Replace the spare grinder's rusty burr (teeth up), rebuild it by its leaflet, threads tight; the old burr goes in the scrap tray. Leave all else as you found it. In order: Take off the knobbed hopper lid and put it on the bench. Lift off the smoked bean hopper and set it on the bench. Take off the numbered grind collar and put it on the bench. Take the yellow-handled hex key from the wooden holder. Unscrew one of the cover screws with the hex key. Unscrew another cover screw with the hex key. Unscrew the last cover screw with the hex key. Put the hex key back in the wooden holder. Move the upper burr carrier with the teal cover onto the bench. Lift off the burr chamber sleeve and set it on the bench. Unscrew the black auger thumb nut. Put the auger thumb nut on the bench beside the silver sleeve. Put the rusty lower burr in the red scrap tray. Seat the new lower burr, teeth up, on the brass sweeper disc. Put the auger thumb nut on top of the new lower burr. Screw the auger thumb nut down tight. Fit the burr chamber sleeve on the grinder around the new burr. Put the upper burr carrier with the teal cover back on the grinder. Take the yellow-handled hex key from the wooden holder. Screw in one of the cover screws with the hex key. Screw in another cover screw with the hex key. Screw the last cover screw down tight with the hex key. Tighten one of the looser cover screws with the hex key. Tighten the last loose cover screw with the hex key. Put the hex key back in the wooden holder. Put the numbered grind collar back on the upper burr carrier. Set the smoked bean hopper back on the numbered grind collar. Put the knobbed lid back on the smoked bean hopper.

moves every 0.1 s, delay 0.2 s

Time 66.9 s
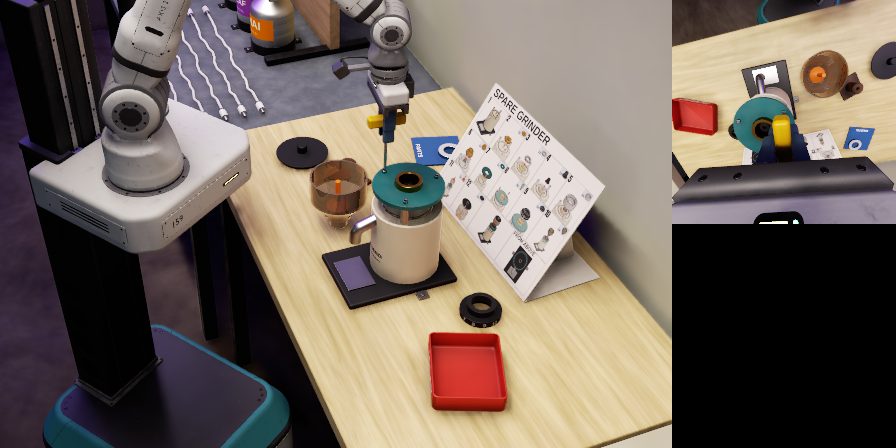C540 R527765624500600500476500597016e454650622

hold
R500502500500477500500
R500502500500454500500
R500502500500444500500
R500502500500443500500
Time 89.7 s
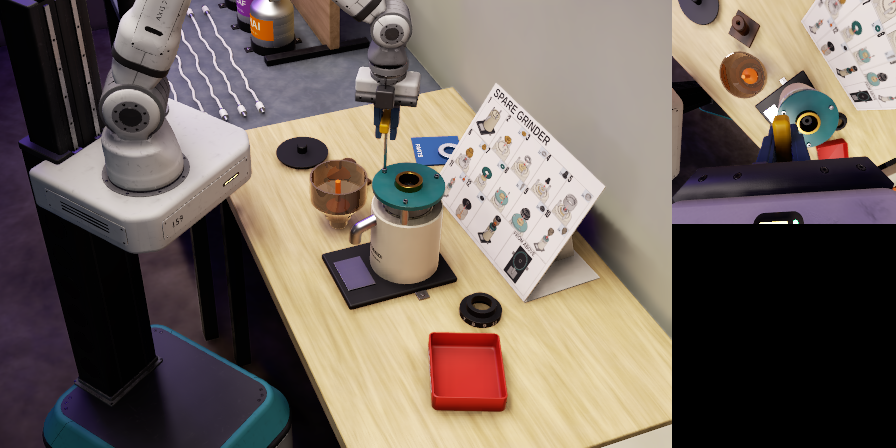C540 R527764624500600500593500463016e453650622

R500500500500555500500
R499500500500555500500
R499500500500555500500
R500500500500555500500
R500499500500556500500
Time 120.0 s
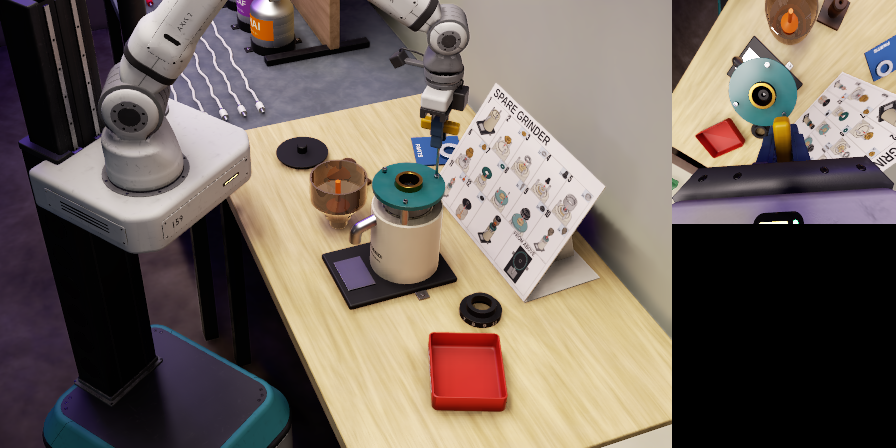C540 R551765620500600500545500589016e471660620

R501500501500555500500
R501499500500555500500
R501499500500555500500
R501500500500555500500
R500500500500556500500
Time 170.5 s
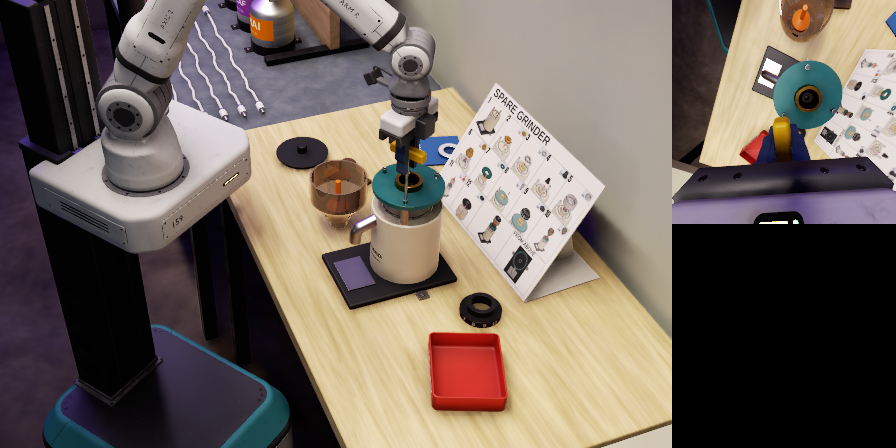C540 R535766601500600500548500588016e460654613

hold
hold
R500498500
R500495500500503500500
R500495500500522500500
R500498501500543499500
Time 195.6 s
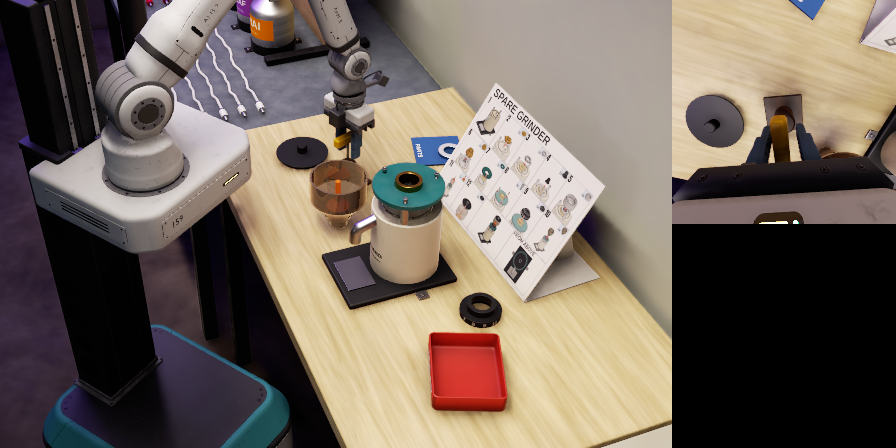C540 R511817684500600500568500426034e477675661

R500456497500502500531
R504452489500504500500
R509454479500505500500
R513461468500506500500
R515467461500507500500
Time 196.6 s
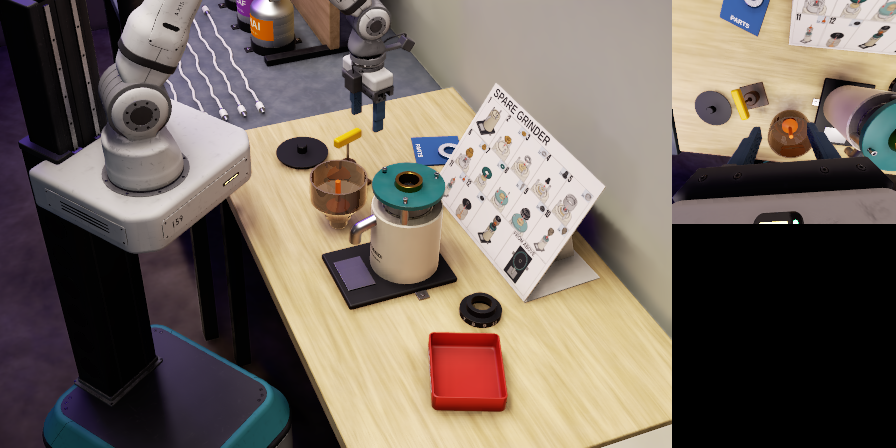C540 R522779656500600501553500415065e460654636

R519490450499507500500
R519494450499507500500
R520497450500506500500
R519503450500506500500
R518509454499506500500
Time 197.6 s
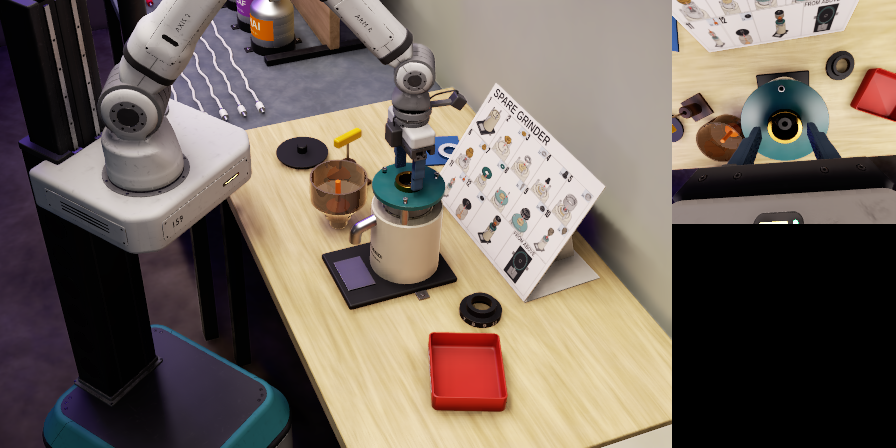C540 R538783614500600500535500406065e471660618

hold
hold
R499499500500500500460
R499499500500500500460
R500500500500500500460
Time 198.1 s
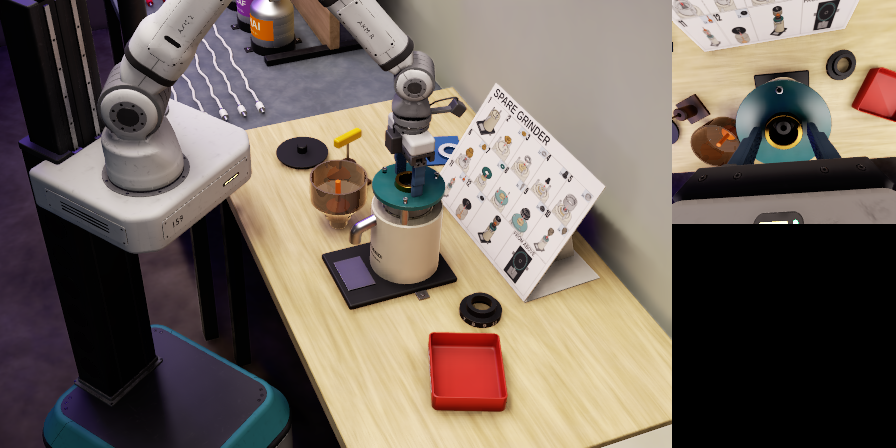C540 R538785614500600500535500406065e472661618

R500500500500500500460
R500500500500500500490
R500500500500500500490
R500500500500500500490
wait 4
R500499500
R500497500
R500495500
R500493500
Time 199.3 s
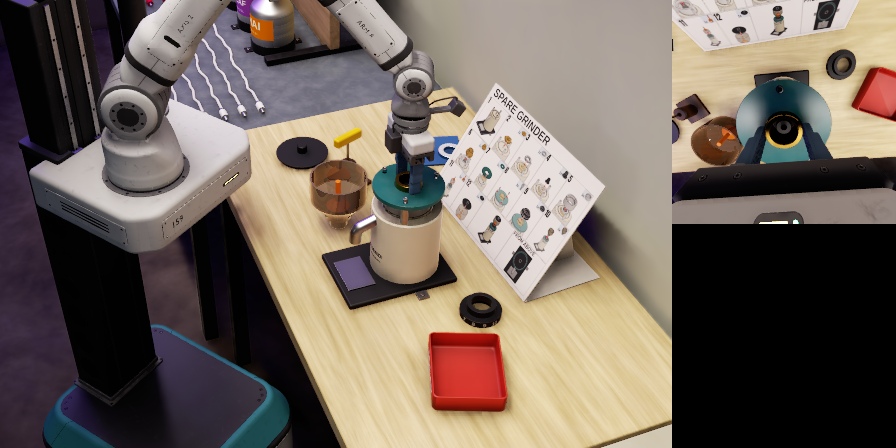C540 R538785614500600500535500407051e472661618

R500491501
R500491501
R500493500
R500492500
hold
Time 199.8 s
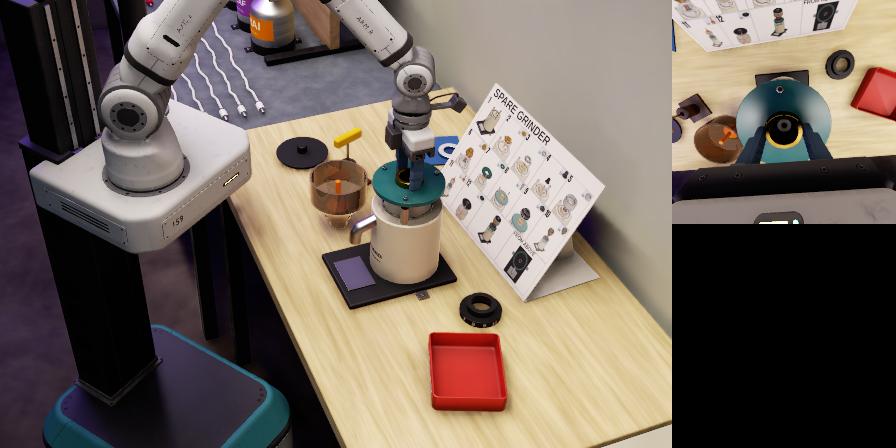C540 R538783615500600500535500406051e471660618

hold
hold
R500491500
R499484501
R498475506
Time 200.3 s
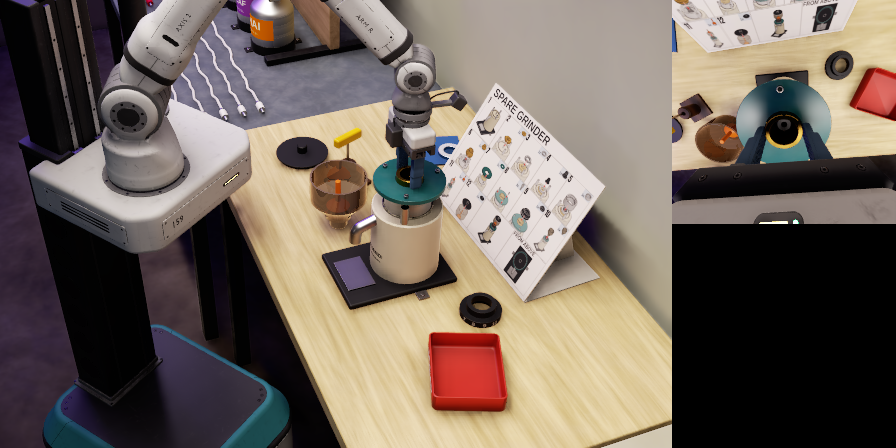C540 R538781615500600500535500406051e470659618

R498470514
R497471529
R494476543
R493483552
R493489554
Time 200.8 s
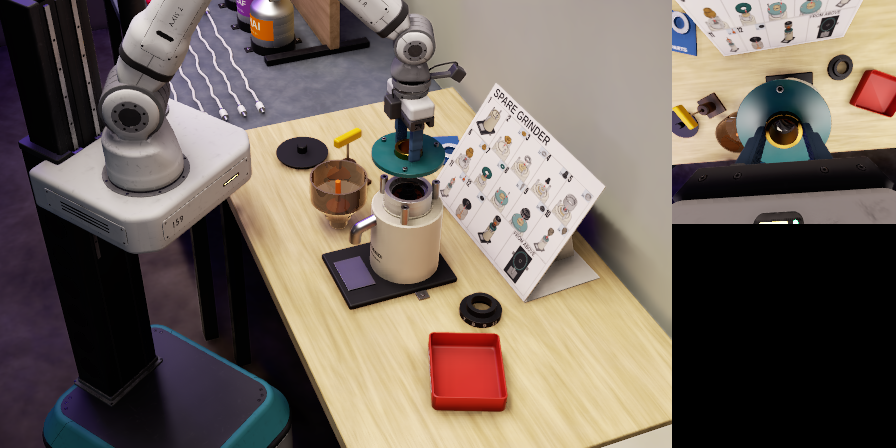C540 R536769626500600500535500406051e462654623

R493494553
R493497553
R493501554
R493504554
R493507553
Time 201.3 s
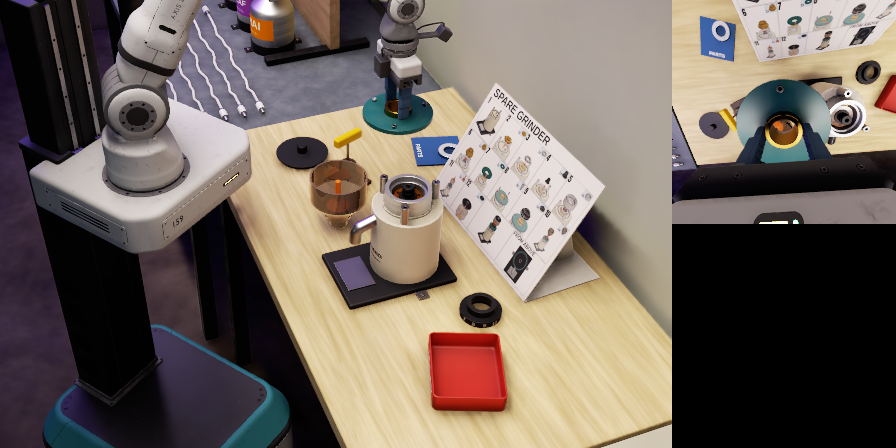C540 R533766652500600499535499406051e460654632

R493509553501500499500
R493512552
R493515551
R494519549
R494523548
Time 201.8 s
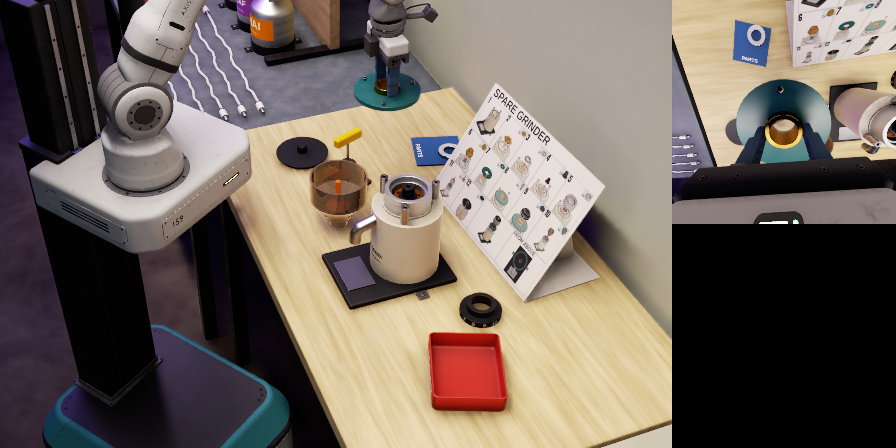C540 R529773680501600500535500406051e462658644

R494526546
R494530543
R495534539
R496538535
R496542530
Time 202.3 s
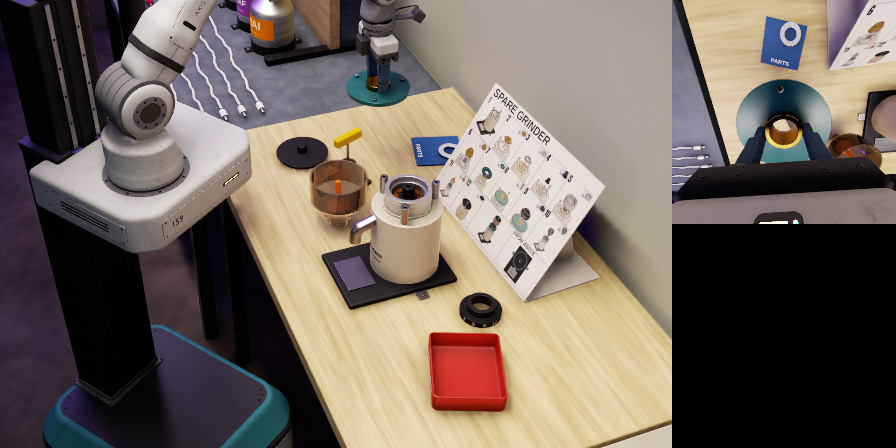C540 R526788705501600500535499406051e468668660

R497545525
R498548519
R499549513
R499546507
R500539502
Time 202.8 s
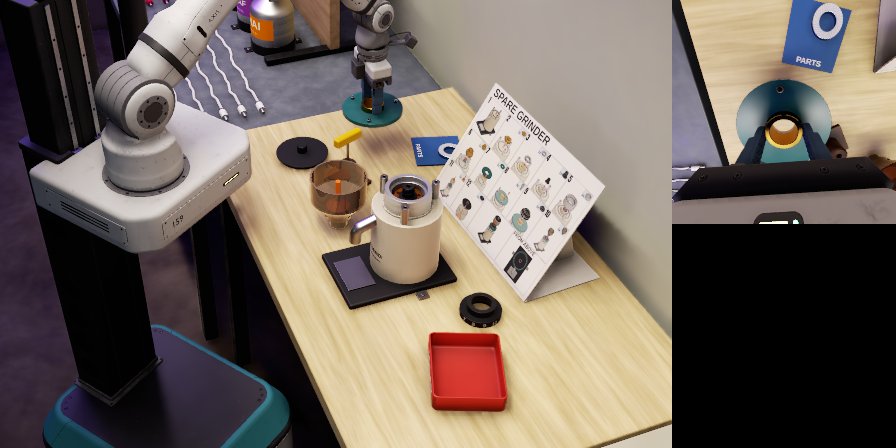C540 R524815720501600500535500406051e477688677

R500527500
R500516499
R500507499
R500504499
hold
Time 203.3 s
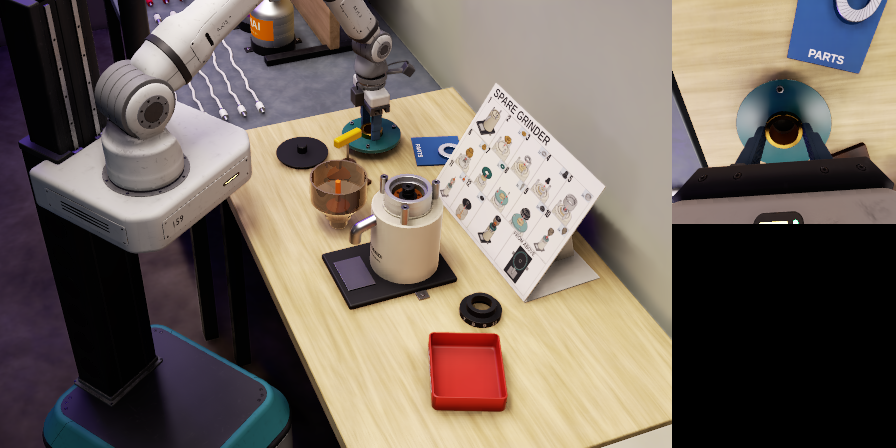C540 R524830720501600500535500406051e481699681

hold
R500497500500500500500
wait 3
R500500500500500500513
hold
hold
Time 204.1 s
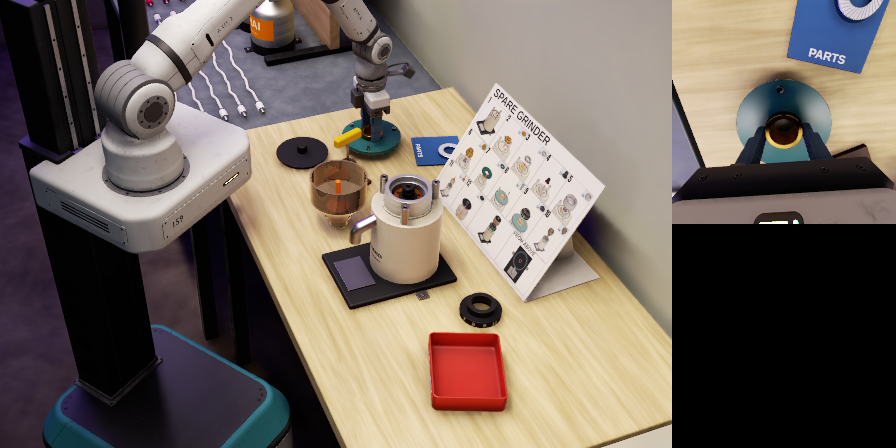C540 R524830720500600500535499406051e481699681

hold
hold
hold
R499491499
R499481497501499500538
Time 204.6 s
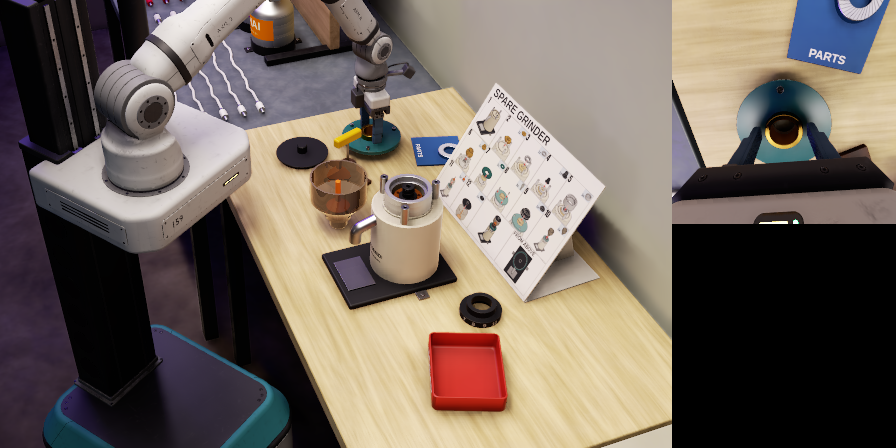C540 R524830720501600500535499406064e481699681

R501470489
R503464479
R504462469
R505464462
R506467457
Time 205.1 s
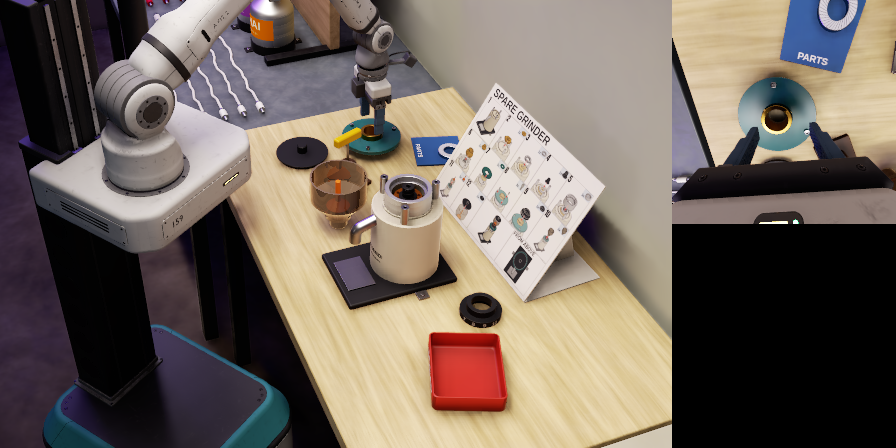C540 R525819716501600501536500407076e479689676

R506469456
R505471455
R505473454
R506474453
R506475453
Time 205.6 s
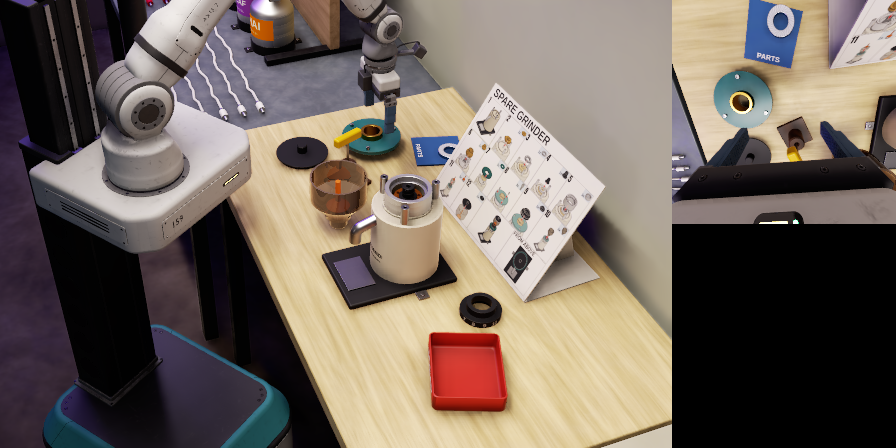C540 R528801694501600501536501407102e475673660

R506476452
R506477452
R507479451
R507480451
R506481450
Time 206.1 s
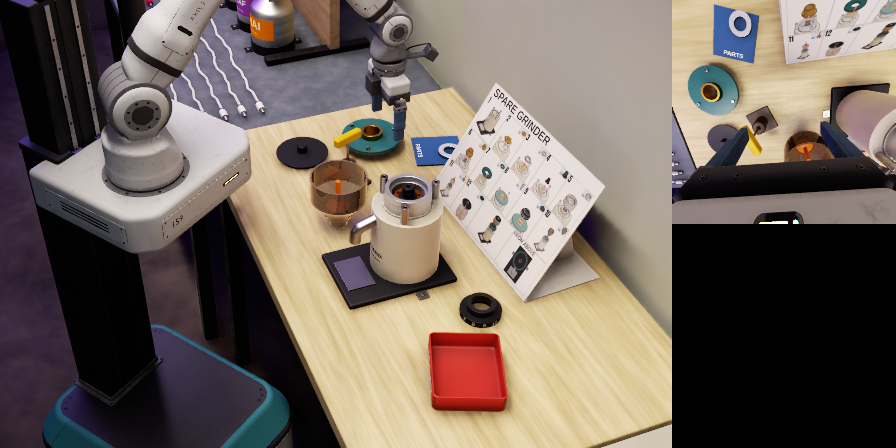C540 R531787665501600501536501407102e470661640

R506482450
R506485449
R507489449
R507493448
R507498448
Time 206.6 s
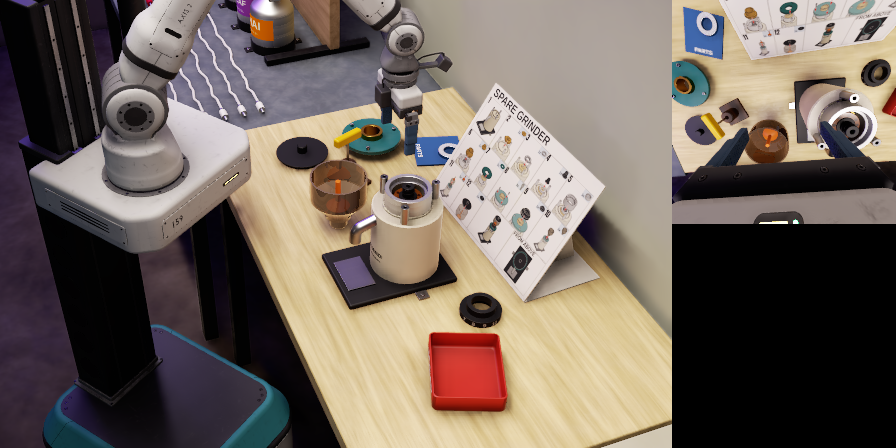C540 R535778638500600501536501407102e466657627

R506512455499500500500
R505525464
R503530480
R501528493
R499521499
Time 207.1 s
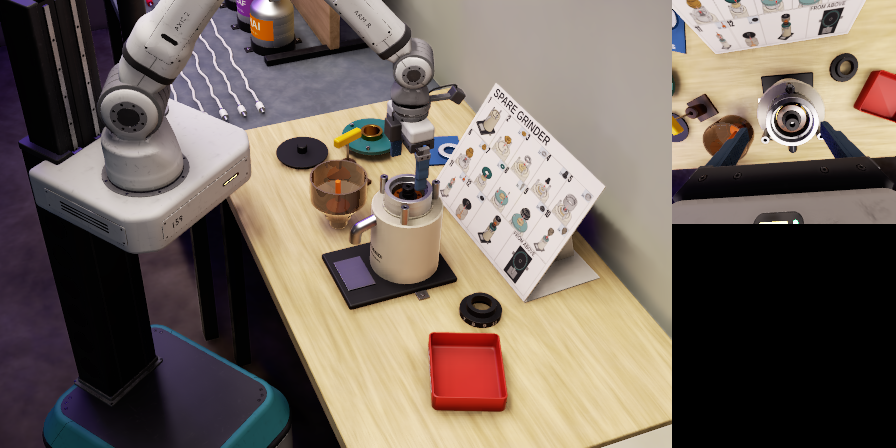C540 R538782616500600501536501407102e470660618

R499513500
R500505500
hold
hold
R500500500500500500460
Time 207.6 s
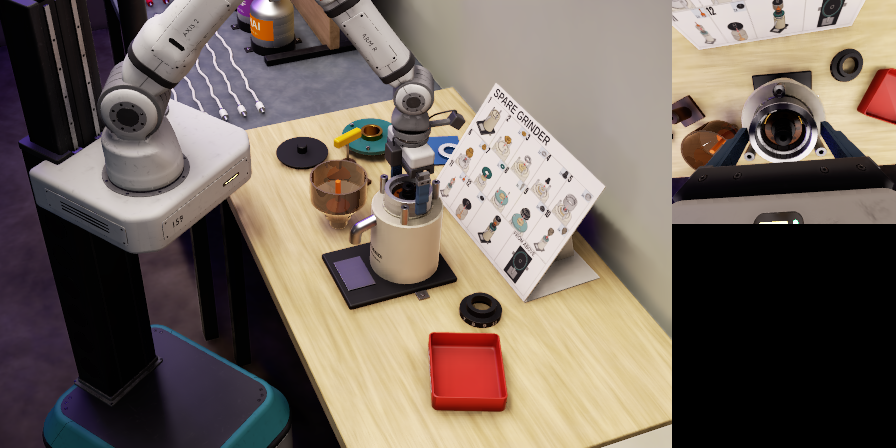C540 R538792614500600501536500407102e476664617

R500500500500500500460
R500500500500500500460
R500500500500500500460
R500500500500500500460
R500500500500500500490
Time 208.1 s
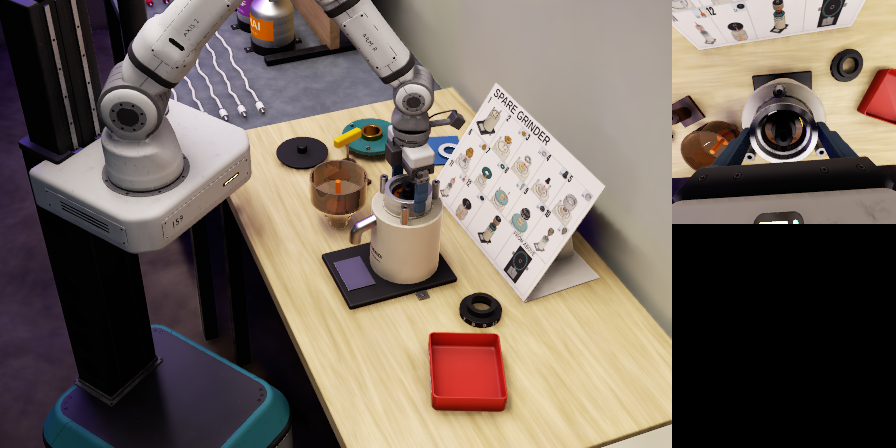C540 R538792614500600501536500407090e476664617

R500500500500500500490
R500500500500500500490
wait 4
R500494500
R499486500
R500475500
R499466498
R494463488
